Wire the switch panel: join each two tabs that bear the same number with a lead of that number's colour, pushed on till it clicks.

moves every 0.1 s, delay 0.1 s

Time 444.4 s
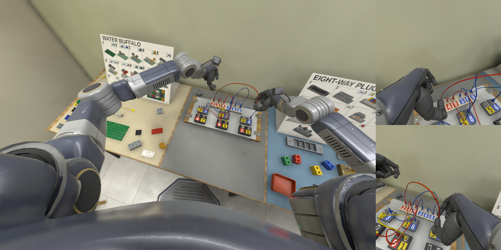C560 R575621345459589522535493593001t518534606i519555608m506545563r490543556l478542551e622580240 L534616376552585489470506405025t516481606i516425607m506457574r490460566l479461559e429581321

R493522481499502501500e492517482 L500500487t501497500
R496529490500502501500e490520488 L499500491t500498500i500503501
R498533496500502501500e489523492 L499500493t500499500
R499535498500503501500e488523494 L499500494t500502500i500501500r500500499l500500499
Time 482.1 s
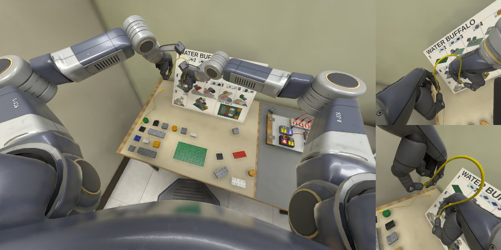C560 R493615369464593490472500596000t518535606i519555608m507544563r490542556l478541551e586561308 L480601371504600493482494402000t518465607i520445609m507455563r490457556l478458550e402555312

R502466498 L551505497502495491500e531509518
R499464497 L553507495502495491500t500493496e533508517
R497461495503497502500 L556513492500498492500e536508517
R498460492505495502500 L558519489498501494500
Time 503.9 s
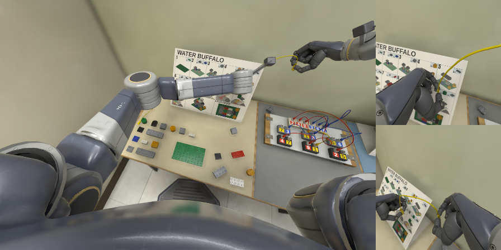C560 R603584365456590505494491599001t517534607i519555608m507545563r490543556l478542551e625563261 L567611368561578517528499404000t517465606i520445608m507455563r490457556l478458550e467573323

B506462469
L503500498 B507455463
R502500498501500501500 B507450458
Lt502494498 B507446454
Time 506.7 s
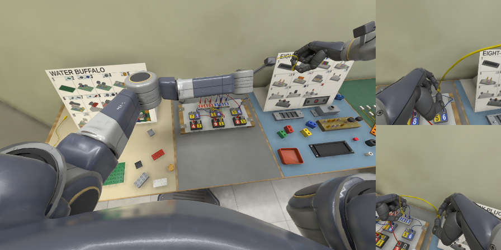C560 R602586365455589506494490599001t517534607i519555608m507545563r490543556l478542551e623564261 L566611368560578517528499404000t517465606i520445608m507455563r490457556l478458550e465573323

R499524499t501509496i502492496 L499508499
R500534499500501501500 L500511499500499500500
R501542499e497521498 L500516499
R501545499499500500500i500492495 L500520499500499499500
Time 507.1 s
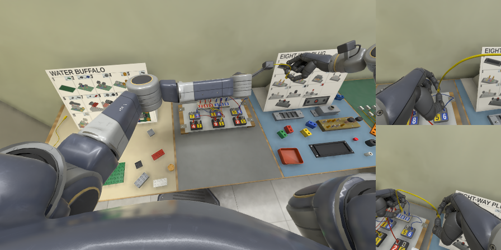C560 R602598365454589506495490599000t517535606i520555609m507545563r490543556l478542551e622570260 L566615368560578517529499404000t517465606i520445608m507455563r490457556l478458550e465575322

R500543498499500500500 L499525499
R499539499 L499528499e504511495
R499534499 L499532499e504512494
R499531499 L499535499e505514493
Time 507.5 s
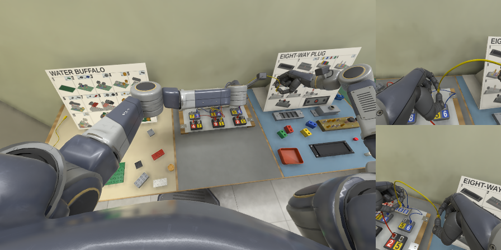C560 R603618364454589505494492599000t517535607i519555609m507545563r490543556l478542551e619581259 L567629368561578517530498404000t517465606i520445608m507455563r490457556l478458550e467582320

R499530499 L498537499t501491496i500508495e506515492
R499529499 L498535499e508514492
R499525499 L498532499
R498521499 L499527499
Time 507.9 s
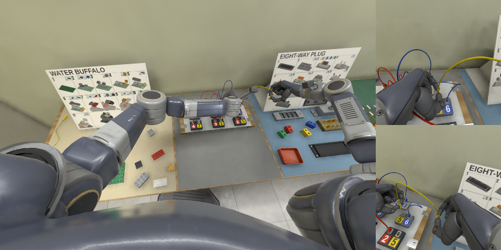C560 R603631364454589505495492600000t517535607i519555609m507545563r490543556l478542551e617587260 L566645368560578518530498405000t517465606i519445608m507455563r490457556l478458550e469588316

R498515499 L499519499
R499509499 L498511499
L499505499
R499500499 L499501499
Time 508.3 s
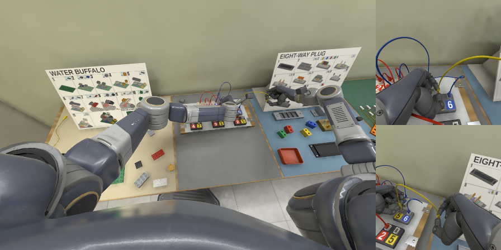C560 R603636365454589505494492599000t517535607i519555609m507545563r490543556l478542551e615590260 L566651368560578518530498405000t517465606i519445608m507455563r490457556l478458550e470590315

hold
hold
hold
hold
L499500499502502500500
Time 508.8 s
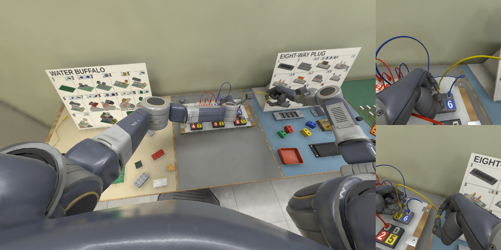C560 R603636365454589505495492599000t517535607i519555609m507545563r490543556l478542551e615590260 L567651368560578518530498405000t517465606i519445608m507455563r490457556l478458550e470591314

L499501500503505501500
L499501500504507502500
L500501500504507502500
L500502501504506502500
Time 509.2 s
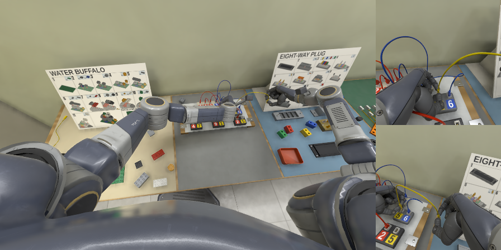C560 R603636365454589505495492599000t517535607i519555609m507545563r490543556l478542551e615590260 L567652368559579517523504403000t517465606i519445608m507455563r490457556l478458550e469591315

L499502501503506501500
L499502499502504500500
L499502499
L499502499
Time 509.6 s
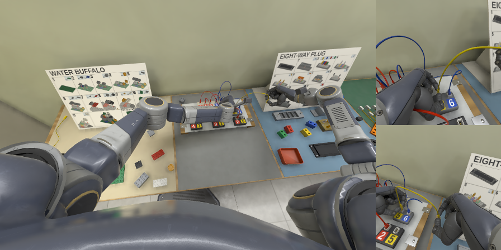C560 R603636365454589505495492599000t517535607i519555609m507545563r490543556l478542551e615590260 L567653369559579516516508402000t517465606i519445608m507455563r490457556l478458550e469591315

L498502500
L498502500
Le502497501
hold
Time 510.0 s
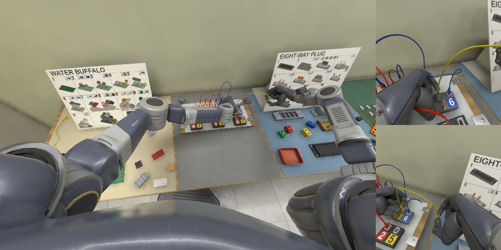C560 R603636365454589505495492599000t517535607i519555609m507545563r490543556l478542551e615590260 L567654369559579516516508402000t517465606i519445608m507455563r490457556l478458550e469591315

hold
hold
L499503499t501489495i502510494l500500501
L499507498t502484492i503515491
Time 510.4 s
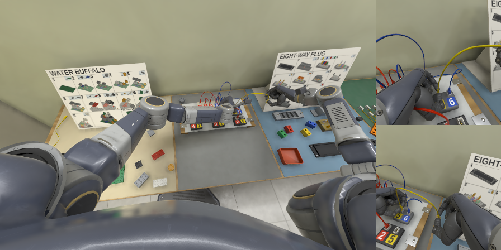C560 R603636365454589505495492599000t517535607i519555609m507545563r490543556l478542551e615590260 L567654369559579516516508402000t517465606i519445608m507455563r490457556l478458550e469591315

L499509498t502483491i503516490
L498511497
L498514497
L499514497i503516489
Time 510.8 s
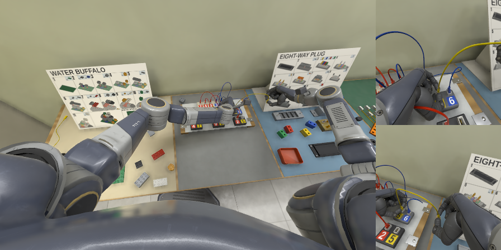C560 R603636365454589505495491599000t517535607i519555609m507545563r490543556l478542551e615590261 L567656369559579516516508402000t518465606i519445608m507455563r490457556l478458551e470592315

L499514496
hold
L499513497
hold
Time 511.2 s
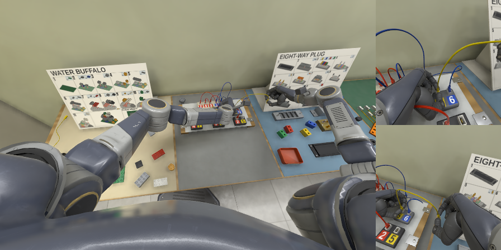C560 R603636365454589505495491599000t517535607i519555609m507545563r490543556l478542551e616590261 L568656369559579516516509402000t519465605i519444608m507455563r490457556l478458551e471592314

hold
hold
hold
L499507498t500485493i503516491
L499502499499500500500t500486494i503515492
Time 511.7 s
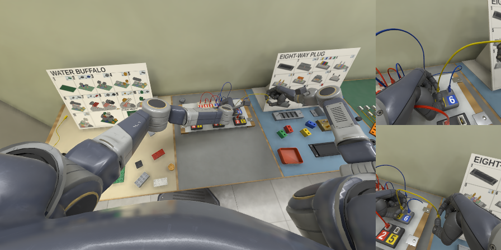C560 R603636365454589505495491599000t517535607i519555609m507545563r490543556l478542551e616590261 L567656369559579516516509402000t519465605i519444608m507455563r490457556l478458551e471592315

L499502498t500490496i502510494m500500502r500501502l501501501
Rt502508496i502491494 L499501496t499497499i500501498m500502507r500501503l501502505
L499499496499499499500t498508501i498487499m500501507r500502508l500501505
L498496496499498499500t498516501i498482499m500500506r500502507l500501504
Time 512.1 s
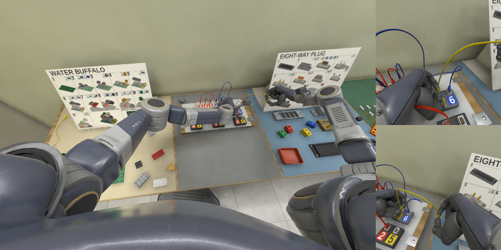C560 R603636365454589505495492600000t517535607i519555608m507545563r490543556l478542551e615590260 L567656368559579516516508402000t519464605i519443608m507457567r490458559l478460554e470592314

L497489497498497498500t498518501i498481499m500500503
L496483498497495498500t499510500i499492500m500500504r500501503l500500502e497493505
R499498499 L495478500497494498500t500502500i500499500e497490506
R500497499 L495475499497494498500t499505502i499496502l501500502e496491506
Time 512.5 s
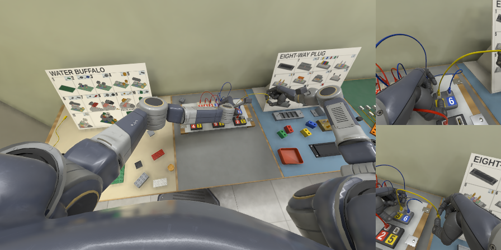C560 R603636364454589505495492599000t518535607i519555608m507545563r490543556l478542551e615590260 L566651367560579516522504403025t516481606i516425607m507457573r490460565l478460557e468590316

R499495499 L495472499497494498500t499507504i499493505l501500501e495491506
R499493499 L495469499498495498500t499507504e494489507
R499490499 L495465498l500501501e494486508
R499488499 L494463498
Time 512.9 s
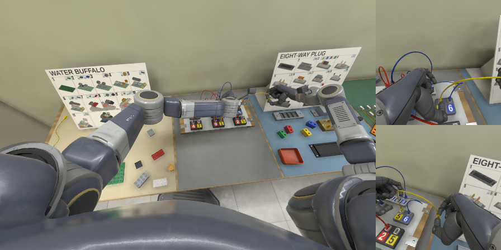C560 R603634364454589505494492599000t518535607i519555608m507545563r490543556l478542551e616589260 L564640367560578518529500404034t516487610i515419612m507456574r490460566l479460559e466586318

R498486498e504491500 L494462498499500500500
R496485497 L493463498t501495496i501504496
R490486495 L489468497i501505495
R482487492 L484475497
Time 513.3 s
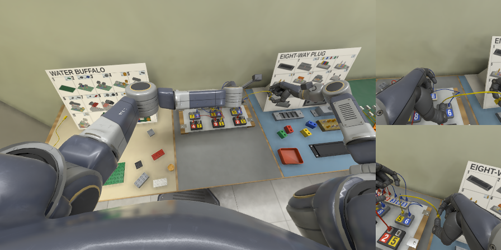C560 R603629364454589505495492599000t518535607i519555608m507545563r490543556l478542551e618586259 L562624367560578518530499405034t516487610i516419611m507456574r490460566l478461559e462580322

R471488487 L477484497t499500500i499500500e479494505
R462490483 L472491497t500496499i500503499m500500499r500500499l501500499e474497504
R458493481500500501500 L469496497t500498499i500501499m500500501r500499500l501500500e471501502
R458496482 L470499497t501496499i501504499m500500499r500500499l501500499e472503500
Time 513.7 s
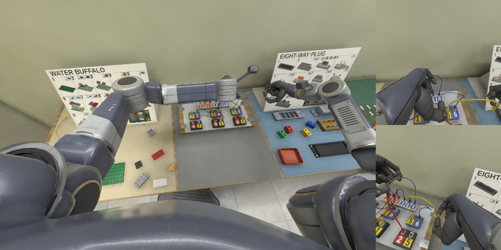C560 R589624358454589505495492599000t518535607i519555608m507545563r490543556l478542551e619585251 L551616366560578518530499405026t516482607i516424608m507456573r490460566l479461559e449578324

R465504485500500503500 L474499497t501496500i501504501m500500501r500500501l500500501e475504498
R475513488500500505500 L478499497e480502498
R486523493499499507500 L484500498i500503500e484502498
R493531497499498509500 L488500499i500502500e490500499
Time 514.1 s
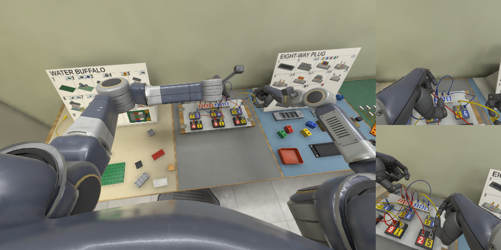C560 R576627353449586505495491600000t518535607i519555608m507545563r490543556l478542551e618591247 L541616365560578518530499405020t517478607i517428608m507456574r490460566l479461560e440579323

R497536498499499510500 L490500499t500503500
R499536499499499509500e484524502 L491500498t499499499i500504499m500500499r500500499l500500499
R499532499499499508500 L491500498t500499500i500501500m499500500l501500500
R499527499499499506500 L492499499t500497499i500502499m500500499l500500499
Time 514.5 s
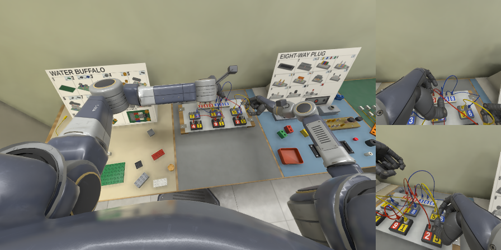C560 R574641352439579503495492600000t518535607i519555608m507545563r490543556l478542551e612600247 L537616365560578518530499405020t517478607i517430608m507456574r490460566l479461560e436579323

R499519499500499505500 L494499499t500499500i500498500m500500501l501500500
R499512499500500503500
R499506499 L498499499
R499501499500500500500
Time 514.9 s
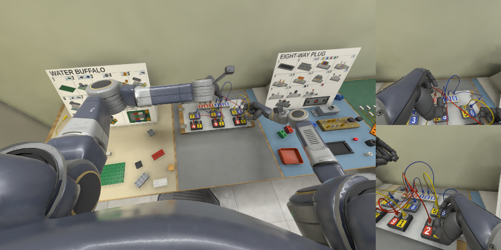C560 R574650352433574502494492600000t518535607i519555608m507545563r490543556l478542551e607606249 L535616365560578518530499405017t517476606i517430607m506457574r490460566l479461559e435580322

L499499499
hold
hold
R500500499500499497500
R501501500501498493500
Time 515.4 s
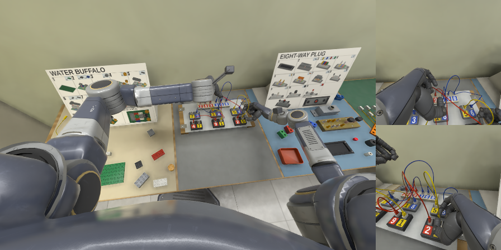C560 R574651352432574502494493600000t518535607i519555608m507545563r490543556l478542551e607606249 L535616365560578518530499405018t517476606i517430607m506456575r490460566l479461559e434580322

R501501500501497492500
R500501500501497493500
R499502499501498496500
R499502499
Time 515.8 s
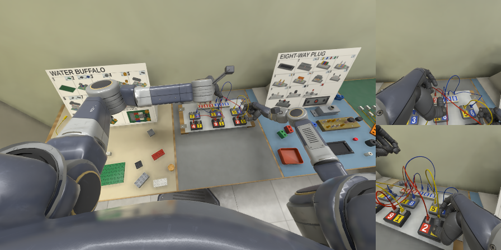C560 R575652352440580500490492599000t518535607i519555608m507545563r490543556l478542551e608604250 L535616365560578518530499405018t517476606i517430607m506456575r490460566l479461559e434580322

R499502499e502498502
R499502499e502498503
R499501499500500499500e500499502
hold
